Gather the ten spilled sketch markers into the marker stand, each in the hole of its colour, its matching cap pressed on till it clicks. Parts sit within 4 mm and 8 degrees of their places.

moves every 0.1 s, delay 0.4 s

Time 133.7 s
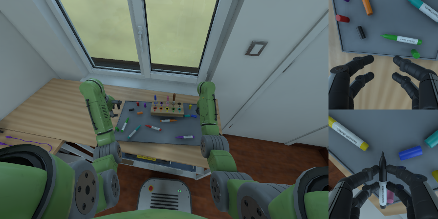C553 R571672366526596503422520559009t518487646i518513647m482512647r482486647e554625288 L419653357502598521493521402034t518525647i518475647m482475647r482526647e439633282

R483492505493468472500
R483493505492469472500
R483492505492469471500
R483491505492470471500
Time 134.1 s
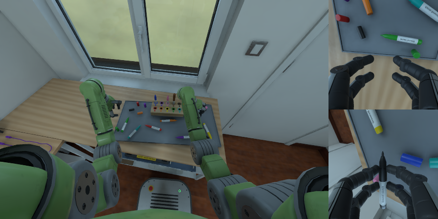C553 R565666369560578517420558516009t518487646i518512647m482512647r482486647e543627284 L419653357502598520493521402034t518525647i518475647m482475647r482526647e439633282

R483491505492471470500
R483490505491471469500
R483490505492472468500
R483490505492473467500
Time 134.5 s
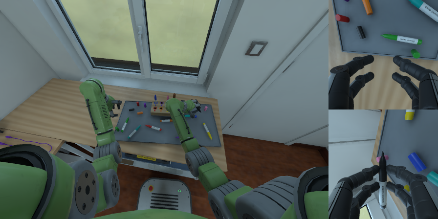C553 R558662373574552542454585475009t518487646i518512647m482512647r482486647e537632275 L419653357502598520493521402034t518525647i518475647m482475647r482526647e439633282

R483492505492473467500
R483492506492474467500
R484492507493474466500
R484492508493475466500
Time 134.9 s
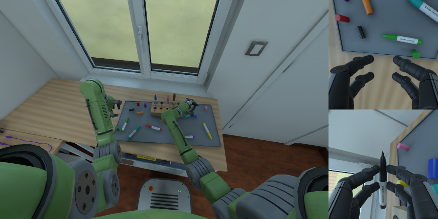C553 R548657377567522570519587454009t518487646i518512647m482512647r482486647e539638262 L419653357502598521493521402034t518525647i518475647m482475647r482526647e439633282

R483492508492475465500
R483492507493476465500
R485492506495479469500
R487494506496483474500
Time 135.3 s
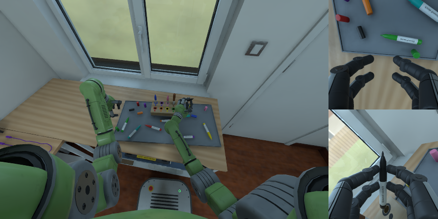C553 R541653380546505589567563461009t518487646i518512647m482512647r482486647e542641255 L419653357502598521493521402034t518525647i518475647m482475647r482526647e439633282

R491497508497488480500
R495501509499492486500
R498501506500496493500
hold
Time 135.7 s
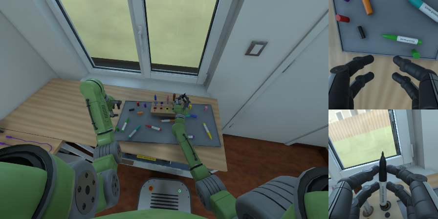C553 R532650384516500599597518484009t518487646i518512647m482512647r482486647e546640250 L419653357502598521493521402034t518525647i518475647m482475647r482526647e439633283

R501498499
hold
R501499499500499500500
R501500499500499499500
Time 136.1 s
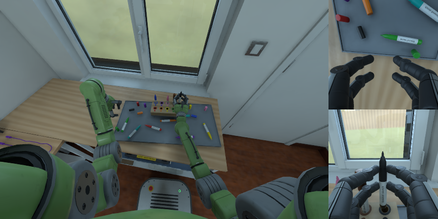C553 R529651387506500600600500494009t518487646i518512647m482512647r482486647e547640251 L419653357502598520493521402034t518525647i518475647m482475647r482526647e439633282

R502500499500500497500
R501502499
R501505499
R500508499
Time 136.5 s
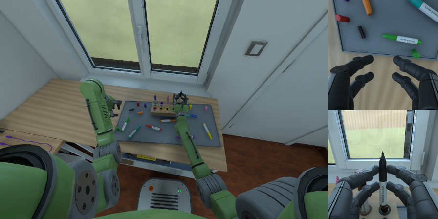C553 R530650387505500600600500495009t518487646i518512647m482512647r482486647e547640251 L419653357502598521493521402034t518525647i518475647m482475647r482526647e439633282

R500511499
R500514499
R501517499
R501516499
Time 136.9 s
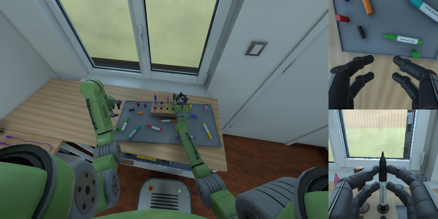C553 R530652387506500600600498494009t518487646i518512647m482512647r482486647e547640251 L419653357502598521493521402034t518525647i518475647m482475647r482526647e439633282

R501512499
hold
R500502498
R500499499
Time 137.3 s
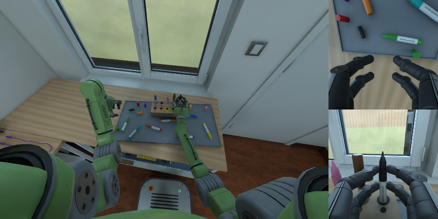C553 R530659387506500600600498494009t518487646i518512647m482512647r482486647e547643251 L419653357502598521493521402034t518525647i518475647m482475647r482526647e439633282

hold
R501499499
hold
R501499499
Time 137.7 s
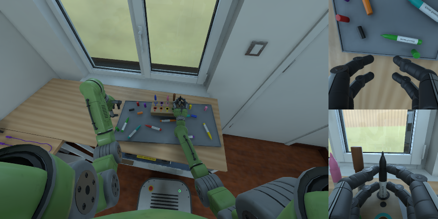C553 R530661387506499600600498494009t518487646i518512647m482512647r482486647e547644251 L419653357502598521493521402034t518525647i518475647m482475647r482526647e439633282

R502499499
hold
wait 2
R500500499t500508496i500486494m500487494r500513495 Lt500501500i500499500m500499500
Rt500501500i500499500m500499500r500501500
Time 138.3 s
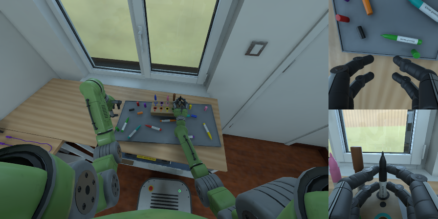C553 R530661387506500600600498494009t518487646i518512647m482512647r482486647e547644251 L419653357502598521493521402034t518525647i518475647m482475647r482526647e439633282

Rt500499500i500501500m500501500r500499500
R501498497t500499500i500502500m500501500r500499500
R500497489t500498499i500502499m500502499r500498499
R501497480500501501500t500498499i500502499m500502499r500498499 L502499500
R513496475498508508500t500492500i500509500m500509500r500492500 L507502507498497500500
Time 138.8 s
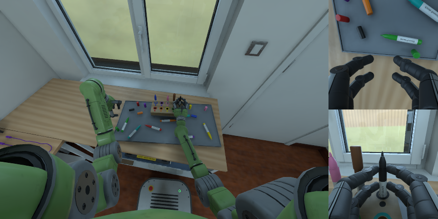C553 R530661387506500600600498494012t518486647i518513647m482513647r482485647e547644251 L419653357502598521493521402036t518526647i518474647m482474647r482526647e439633282

R527493474496516515500t500491500i500510500m500511500r500491500e502496490 L513505517496493499500e503491516
R537493476491523521500e502499491 L519511526493490499500e505486524
R544495478486527525500e501501496 L523516532492487499500e507484530
R546495479483528527500 L525518535492486499500e508486533
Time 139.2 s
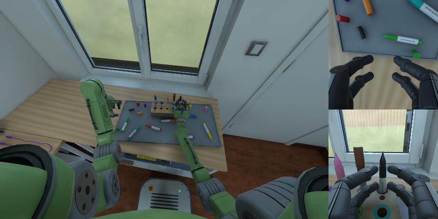C553 R531661381508500600600500492016t518483646i518516646m482515646r482483646e548644247 L420654358502598520494520402036t518526647i518474647m482474647r482526647e439633282

R546494480481527528500 L525517534494486499500e509486533
R547492481480525529500 L523515529495487500500
R549493480479523530500 L520514523496489500500
R550491479479522531500 L514513515498492500500
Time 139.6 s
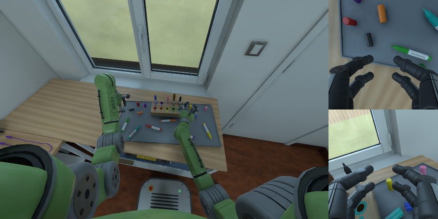C553 R548659371537522590587526458034t518475646i518525646m482525646r482475647e549643241 L428660369501600509510509401036t518526647i518474647m482474647r482526647e441628292

R551489477480521531500 L508511508500496500500
R551490475481519531500 L504506503501498500500
R550491474483518531500
R546492476486516529500 L500499499
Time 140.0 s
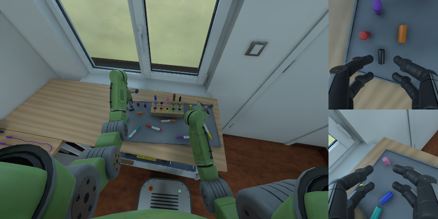C553 R568658362546564562551538423034t518475646i518525646m482525646r482474647e549637247 L437667381500600500527500404036t518526647i518474647m482474647r482526647e445622305

R539493479489513525500
R529495484492509518500
R520498488495506512500
R511499493498504506500
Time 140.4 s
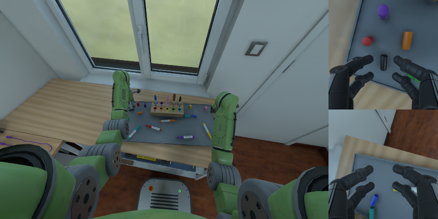C553 R588655351522592532512530405034t518475646i518525646m482525646r482474647e555627260 L438669382500600500530500405036t518526647i518474647m482474647r482526647e446621307

Re501476497
Re498477496
Re498477496
Re498477496
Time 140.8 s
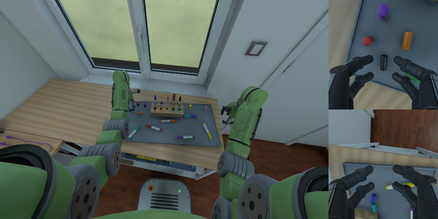C553 R599654345502598521494521403034t518475646i518525646m482525646r482474647e565620266 L438669382500600501530501405036t518526647i518474647m482474647r482526647e445621306

Re498477496
R500500499 L501499499
R499500499
Re497477496
Re498477496
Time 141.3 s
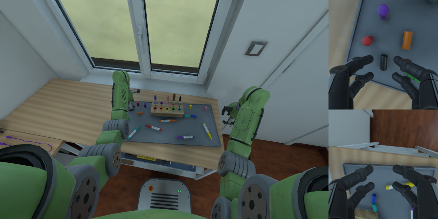C553 R599654345501598521493521403034t518475646i518525646m482525646r482474647e565620267 L438669382500600501530501405036t518526647i518474647m482474647r482526647e445621306

Re498477496
Re498477496
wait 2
L500512498499501500500t500495500i500506500m500505500r500495500
L501525497499502500500
L501526498t500495500m500505500r500495500
L500518499t500495500i500506500m500505500r500495500
